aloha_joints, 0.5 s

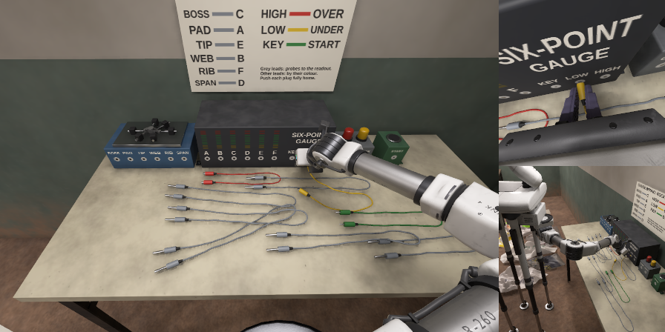R joints 55 98 -101 110 -118 46 49, 848 40 853, 62 22 -75, 35 -94 2, 13. Torso joints 577. Base. Head 20 44. Camera 246 27 1374, 68 24 -69, 34 -94 0
[0.953, 1.706, -1.765, 1.916, -2.054, 0.801, 0.856, 0.11, 0.577, 0.000, 0.000, 0.000, 0.342, 0.761]

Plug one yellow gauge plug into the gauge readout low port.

[0.930, 1.695, -1.767, 1.880, -2.061, 0.791, 0.847, 0.00, 0.577, 0.000, 0.000, 0.000, 0.342, 0.761]
